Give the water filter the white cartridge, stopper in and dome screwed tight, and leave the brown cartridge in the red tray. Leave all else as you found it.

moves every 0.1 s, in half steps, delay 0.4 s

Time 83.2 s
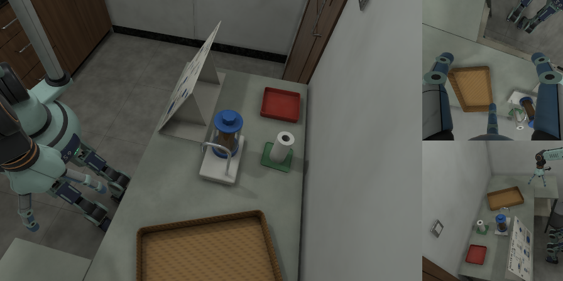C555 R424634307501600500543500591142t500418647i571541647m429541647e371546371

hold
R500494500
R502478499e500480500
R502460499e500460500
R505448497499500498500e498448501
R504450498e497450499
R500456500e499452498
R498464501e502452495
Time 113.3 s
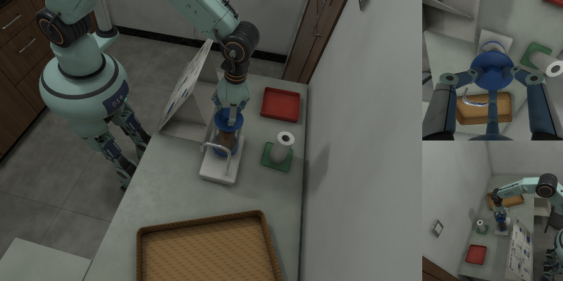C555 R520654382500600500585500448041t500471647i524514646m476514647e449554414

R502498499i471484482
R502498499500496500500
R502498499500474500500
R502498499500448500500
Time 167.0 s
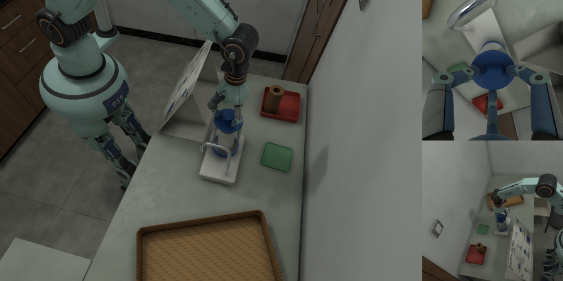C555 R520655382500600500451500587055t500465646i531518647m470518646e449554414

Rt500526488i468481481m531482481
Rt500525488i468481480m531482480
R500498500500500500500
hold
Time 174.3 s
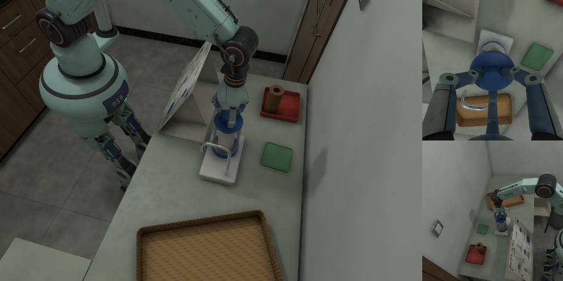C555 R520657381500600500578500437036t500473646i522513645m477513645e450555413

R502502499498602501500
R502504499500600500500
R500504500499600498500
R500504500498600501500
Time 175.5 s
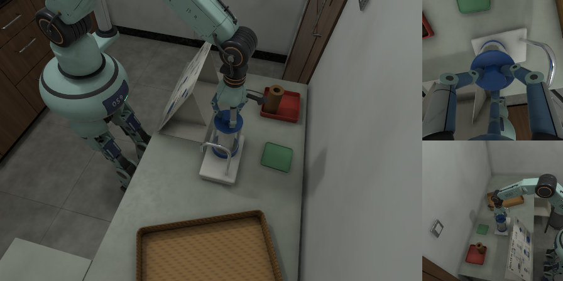C555 R520657382500600501416500446037t500474645i526510645m482517645e450555414

R503504496498524501500i464490480m521472482
R503504496500524500500
R503504496500514500500
Ri463493480m519470481
hold
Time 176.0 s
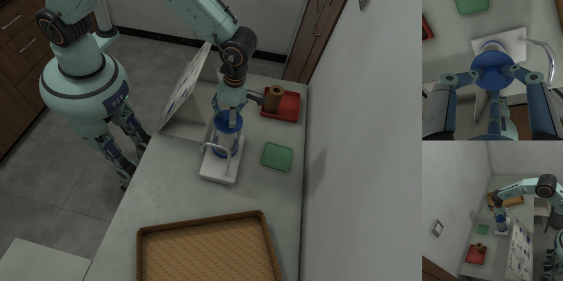C555 R520657382500600500414500450037t500474645i526510645m481517645e450555414

Rt501524488i462494480m519468481
R503504496500512500500
R503504496500524500500t501524488i462496481m518467481
R503504496500526500500
R503504496500518500500t501524488i461498481m517465480
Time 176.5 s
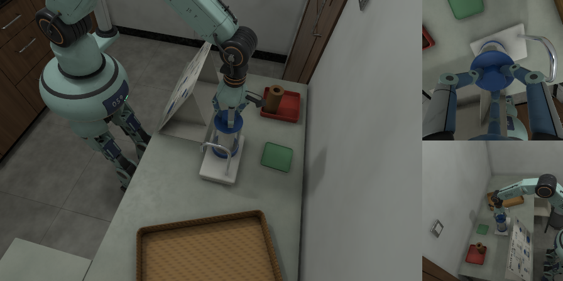C555 R520657382500600500410500456036t500474645i526509645m482518645e450555414

Rt501524488i461500481m516463480
Rt501524489i460501481
Rt501524489i460502481m515461480
R501502497500500500500t501512495i478497491m510478491
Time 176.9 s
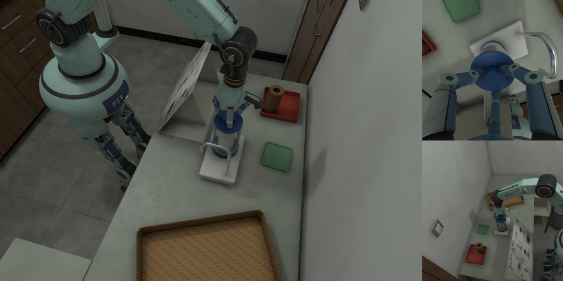C555 R520657382500600500406500465036t500475645i526507645m483519645e450555414

R501498497500488500500t500500499i500499500m501500500
R501496497500484500500t500498500i502501500m499501500
R502494499t500497500i504502500m497502500
R502484499t500492500i506506500m492503500
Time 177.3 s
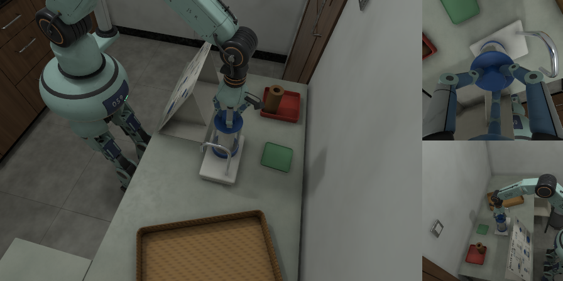C555 R520657382500600500407500464037t500474645i526507645m482519645e450555414

R500470500t500491501i505508501m490501501
R494458501t500488501i508510501m485502501
R483448507t500479501i516514501m479506501
R465446516t500471501i525517501m473512501
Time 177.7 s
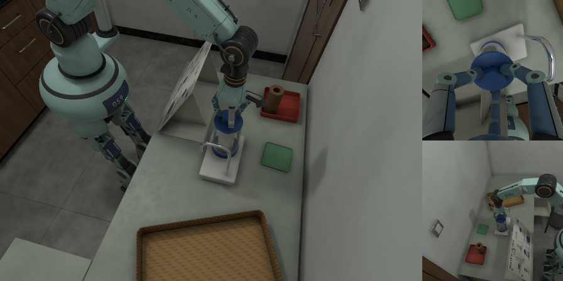C555 R520655381500600500410500457046t500469645i530510645m478521645e449554414

R444448527t500465500i531520500m468516500
R437454530t500474500i522514500m477512500
R442464528t500487500i515510499m484508499
R462478518t500493499m493504499
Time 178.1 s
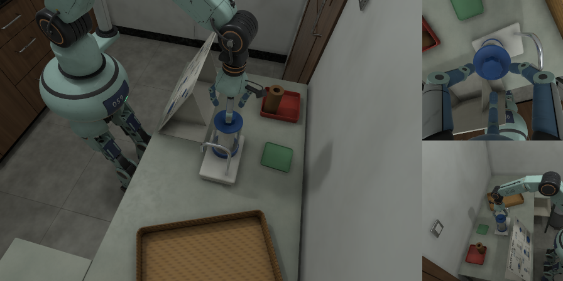C555 R516645383501600500409501458090t500446647i546525647m455527647e443548416

R484492508t500495499
Rt500497499
hold
Rt500501500
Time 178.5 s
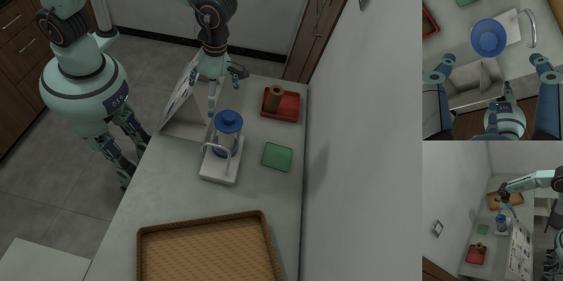C555 R504637389501600500409501458142t500420647i571541647m430541647e432539422

hold
hold
hold
hold
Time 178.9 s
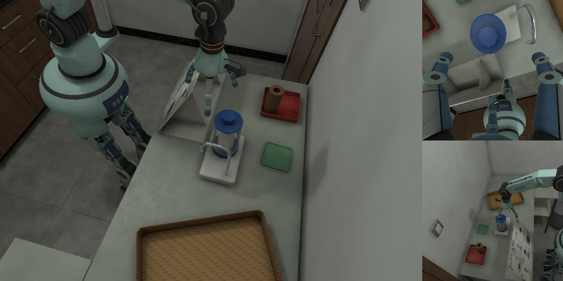C555 R504637389500600500409500458142t500418646i571541647m429541647e432539422

hold
hold
hold
hold
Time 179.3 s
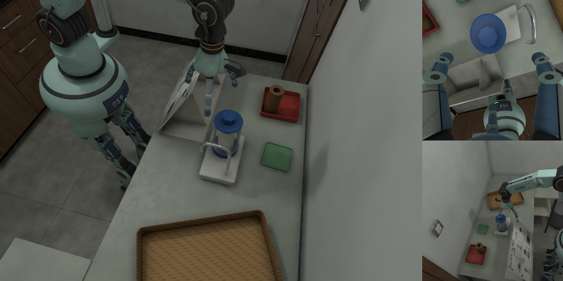C555 R504637389500600500409500458142t500418646i571541647m429541647e432539422

hold
hold
hold
hold
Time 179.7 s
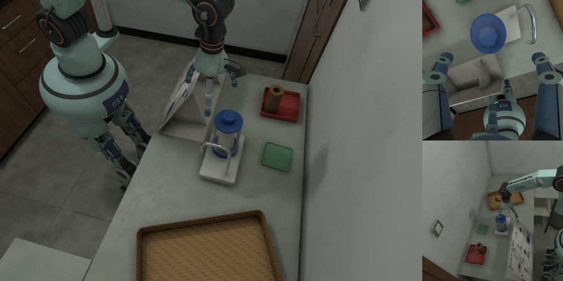C555 R504637389500600500409500458142t500418646i571541647m429541647e432539422

done
